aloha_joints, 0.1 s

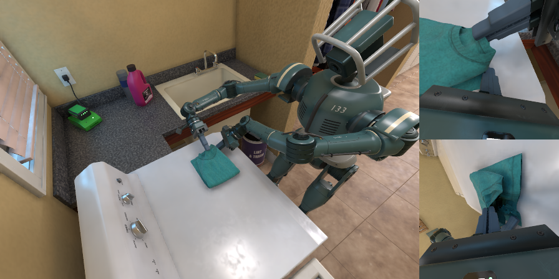R joints 60 51 -53 76 -57 80 15, 523 -218 1009, -1 83 -56, 1 -56 -83, 2. L joints 91 -22 -111 76 -137 69 100, 474 -231 954, 74 -22 -64, -29 -96 0, 0. Torso joints 415. Base. Camera 761 340 1686, -29 -64 -71, -87 48 -8
[1.595, -0.377, -1.936, 1.325, -2.396, 1.208, 1.737, 0.00, 1.043, 0.896, -0.927, 1.323, -1.003, 1.404, 0.267, 0.02, 0.415, 0.000, 0.000, 0.000]

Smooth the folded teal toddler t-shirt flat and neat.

[1.588, -0.379, -1.940, 1.316, -2.391, 1.200, 1.731, 0.00, 1.028, 0.894, -0.928, 1.310, -1.004, 1.402, 0.244, 0.00, 0.414, 0.000, 0.000, 0.000]
